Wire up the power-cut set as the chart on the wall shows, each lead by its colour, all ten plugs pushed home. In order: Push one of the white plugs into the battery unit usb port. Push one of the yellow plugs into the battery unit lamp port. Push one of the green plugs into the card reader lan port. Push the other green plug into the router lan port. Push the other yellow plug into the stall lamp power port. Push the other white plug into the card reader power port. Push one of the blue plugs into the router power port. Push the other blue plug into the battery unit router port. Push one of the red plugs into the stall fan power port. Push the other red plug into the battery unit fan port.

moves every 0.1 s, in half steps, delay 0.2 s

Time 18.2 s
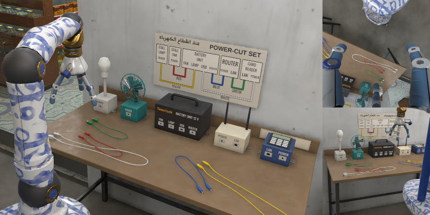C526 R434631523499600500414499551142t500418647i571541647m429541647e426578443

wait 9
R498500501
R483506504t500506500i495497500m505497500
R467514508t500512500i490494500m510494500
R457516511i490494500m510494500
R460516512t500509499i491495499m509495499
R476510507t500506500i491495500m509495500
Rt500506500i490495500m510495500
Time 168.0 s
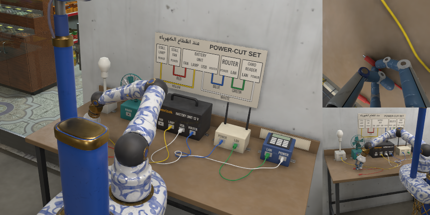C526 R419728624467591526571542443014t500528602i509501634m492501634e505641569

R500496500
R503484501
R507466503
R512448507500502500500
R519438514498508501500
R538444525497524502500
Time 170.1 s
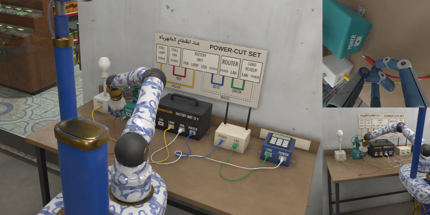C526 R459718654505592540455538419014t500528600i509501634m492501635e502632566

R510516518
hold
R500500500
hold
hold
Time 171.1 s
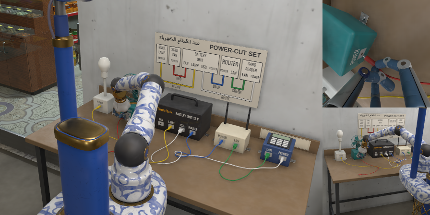C526 R462720659506591541454538420014t500528600i509501634m492501635e501637568

R503498505
R503498505
R503500505
R503500505
hold
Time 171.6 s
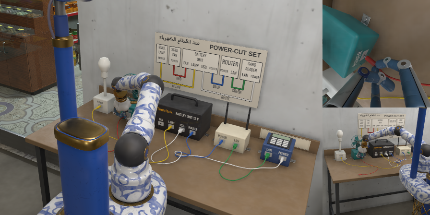C526 R463720659506591540454538420014t500528600i509502635m492502635e501638569

hold
R504500507
R507498510
R509498513
R510498515500498500500
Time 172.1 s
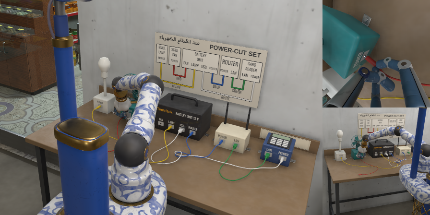C526 R463720660506591540454538420015t500528600i509504635m492504635e501638569

R510498515
R511498517
R512498518t500500501i490492492m511493492
R512498518
R511496512t500500502i489491492
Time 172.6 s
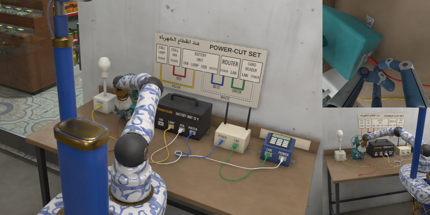C526 R464719662505592540455538419018t500528600i509508636m492507636e500640569

Rm510491492
R505500504
R502502496
R499504491
R497504488
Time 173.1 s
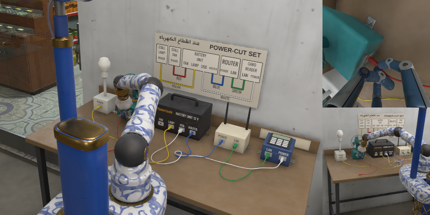C526 R464720662505591540455538419016t500528602i509505636m491505636e501639569

Rt500500498m511496493
R499500496t500500499i490498494
Ri490500494m511500494
Rt500500501
Rt500489516i496501498m504501498
Rt500462531i501505497m500504496
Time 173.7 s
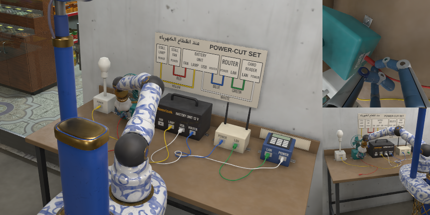C526 R464720661505591540455538419014t500528601i508501635m491500635e501638569

R499496496t500458528i506509496m494508496
R498480489i510511497m491511496
R494464480t500483507i506507498
R485456460500498500500t500490503i504502501m496504501
R475456437499492498500t500494501m499500502e523446473
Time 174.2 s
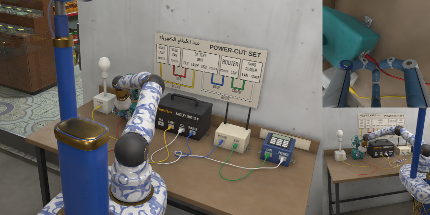C526 R463716658505591541455539420018t500486631i516510631m484510631e502635567

R461466418499476498500t500496501
R451480410498462497500
R446490413497450495500
R447494422497442495500
R449498428499438496500
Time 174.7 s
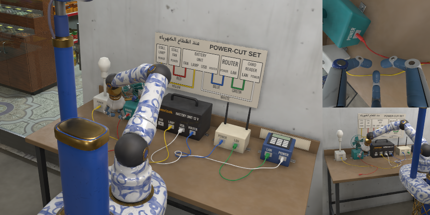C526 R452709638497591541478540411023t500481633i517510633m483510633e508621560

R450498433499436496500
R449498435499436496500
R451500439501436497500
R454500439502436496500e527516501
R453500438502436496500
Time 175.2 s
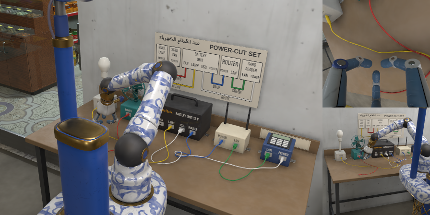C526 R439708620480591536531541414023t500481633i517510633m483510633e514618556

R451502434503436498500
R449504431502438499500
R444506427502440499500
R439512428502446499500
R441530438503458501500
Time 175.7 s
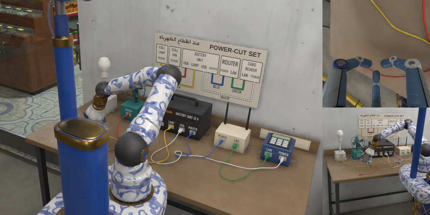C526 R423709600464591521576542451023t500481633i517510633m483510633e517623558

R445546455503470501500e470534527
R461552478500484500500
R476546497
R489526502
R498510501
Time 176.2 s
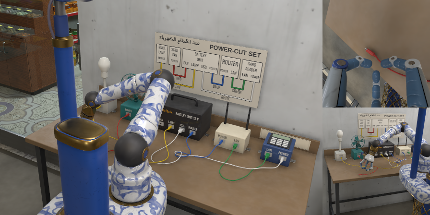C526 R413720592461591515584542466023t500481633i517510633m483510633e510630564

hold
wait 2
Rt500506503
Rt500509505
Rt500515497
Rt500520489
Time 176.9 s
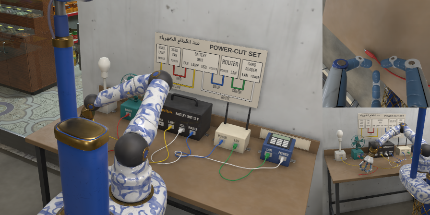C526 R413721592461591516584542466021t500483634i517510633m483510633e509631564

Rt500520488
Rt500518486
Rt500517484
Rt500515483
Rt500514484
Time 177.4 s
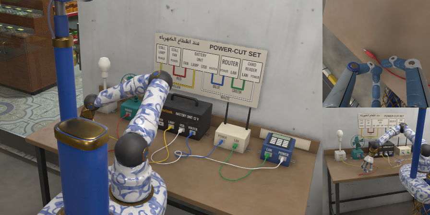C526 R413721592461591516584542466019t500513619i517510633m483510633e509631564

Rt500510488
hold
hold
R481512508501498502500
R464524515501496502500
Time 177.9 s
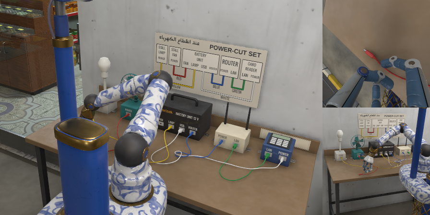C526 R413721592461591516584542466029t500528602i517510633m483510633e509631564

R467532512t500500501
R483530507
R494518502
hold
Rt500500498
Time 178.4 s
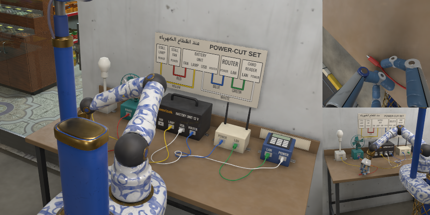C526 R407728595460591515585542467029t500528602i517510633m483510633e503636568

hold
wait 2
Ri493496502m507496502
Rt500500501m507496501
Ri492495500m508495500
Rt500500502i491494497m509494497
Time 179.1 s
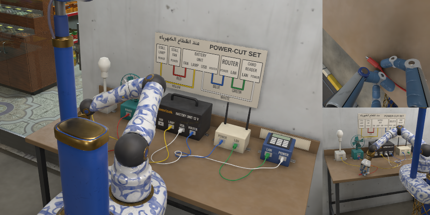C526 R406728595460590515584543468025t500528600i515509634m485509634e503636568

Ri490494496m510494496
Ri490495495m510495495
Rt500500498i489496494m511497494
Ri489498494m511498494
hold
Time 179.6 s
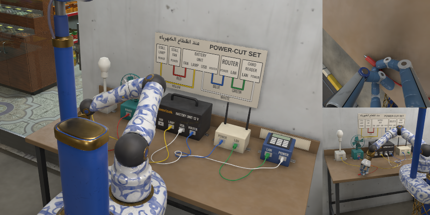C526 R406728595460590515584543468015t500528602i509502634m491502634e503636568

hold
R504482502
R509462503
R519444504
R533436509500504500500e539470479
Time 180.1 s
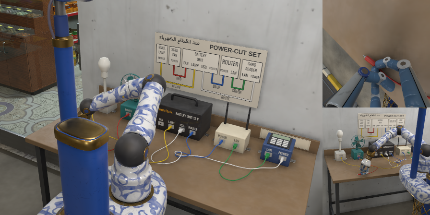C526 R407725595460590515584543468014t500528600i509501635m492502635e505634567

R561444519500514500500e553470471
R588460527500526500500e564466462
R601476531500538500500
R598488530499544498500
R592494529499550498500
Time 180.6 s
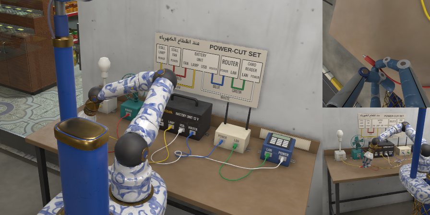C526 R422712600462590521579543457014t500528600i509501635m492501635e518625558

R589498529500554500500
R586498527500556500500
R584498525499556498500e508470473
R582496524501556497500e506474477
R582496524502558499500
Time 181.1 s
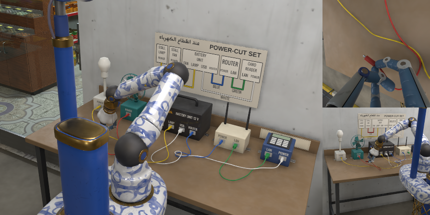C526 R447711608476590535550543425014t500528600i509501635m492501635e524615548

R582498524500558500500
R582498524499558498500
R583496523501556497500
R584496525502556499500
R591498528500554500500
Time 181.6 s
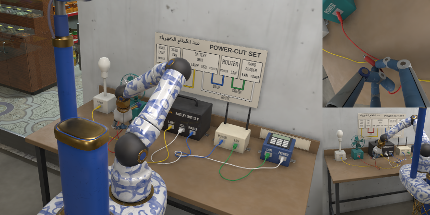C526 R470710615497591542505542409014t500528600i509501635m492501635e524610544

R595502533499550498500e513510501
R598508538501542497500
R595518544501534497500
R576530548502522499500
R554540551502512499500
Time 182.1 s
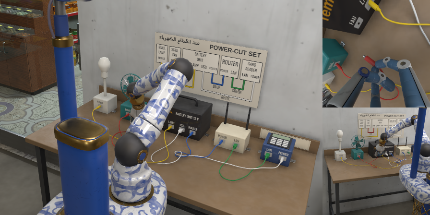C526 R498712625517591538463542417014t500528600i509501635m492501635e528613544

R533540545
R518534534
R505518518
hold
hold
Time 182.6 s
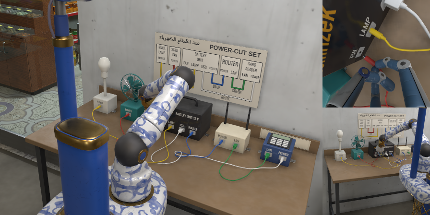C526 R506721635519591537459542419014t500528600i509501635m492501635e529622551

hold
R504496502498500501500
R506492506495502503500
R506494508
R503498508
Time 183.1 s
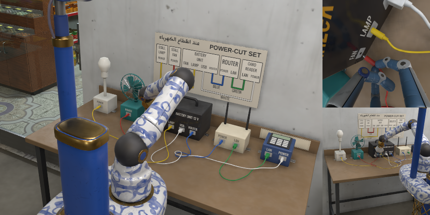C526 R507721635519591537458542419014t500528600i509501635m492501635e529622551

R502500506
R503500505
R504500507
R504498507
hold
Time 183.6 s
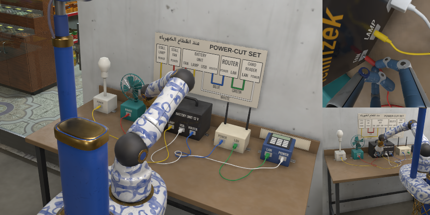C526 R507720637518592535457540419014t500528600i509502635m492502635e529624551

R502500503
hold
hold
R504498507
R507498510
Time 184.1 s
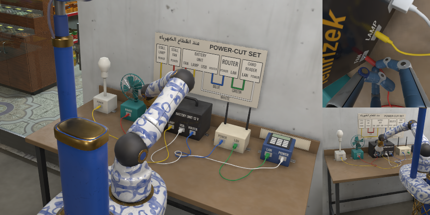C526 R508720637519592536457540419015t500528600i509502635m492503635e529624551

R509498513t500500502
R510498515
R510498515500500500500t500500499i489495493m510494493
R511498517i489493492m510493492
R511498519m510492492
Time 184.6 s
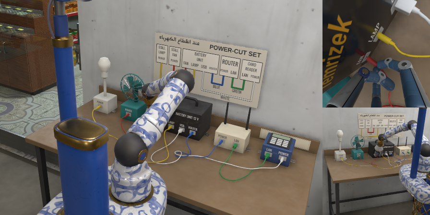C526 R508720639518592535458540419017t500528602i509506636m492507636e529625552

R508498516i490492492
R509498513
R508498512
R503500505
R501502497
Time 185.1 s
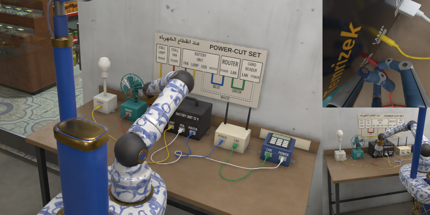C526 R509719640518592535458539418019t500528599i508508636m491508636e529626552

R497504492
R497504488t500500503
R499502491t500499500i490496493m511496493e507502496
R499500496i490499494m511499494
hold
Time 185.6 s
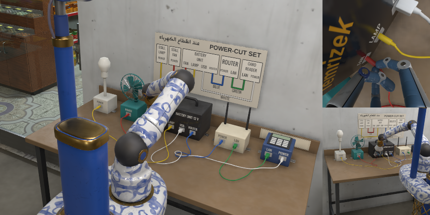C526 R508720638518592535458540419014t500528601i508500635m491501635e530625552

hold
Rt500477526i498503497m502503497
R498496497t500460533i504507497m497506497
R496482491t500458528i510511496m491510496
R490466482t500472513i511511497m491511497
